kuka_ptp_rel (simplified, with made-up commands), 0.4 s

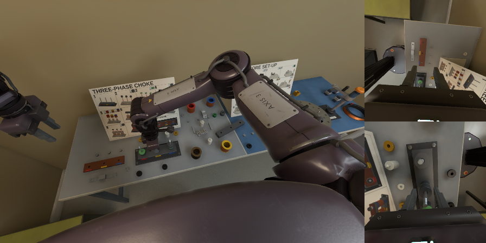R joints 90 -1 -118 82 -62 3 85, 434 45 84, 0 0 -100, -100 1 0, 42. L joints 136 61 -133 105 -84 19 36, 456 356 313, 0 0 -100, 100 -2 0, 41. Torso joints 873. Base. Camera 127 -14 713, 55 -14 -82, -24 -97 0

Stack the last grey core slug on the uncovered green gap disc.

R: PTP_REL {A1 8.11, A2 3.61, A3 5.00, A4 7.17, A5 -5.26, A6 4.64, A7 2.63}
R: GRIP(44.5)
L: PTP_REL {A1 0.39, A2 -0.09, A3 0.16, A4 -0.05, A5 -0.46, A6 0.32, A7 -0.09}
SET_torso({t1 -3.5})
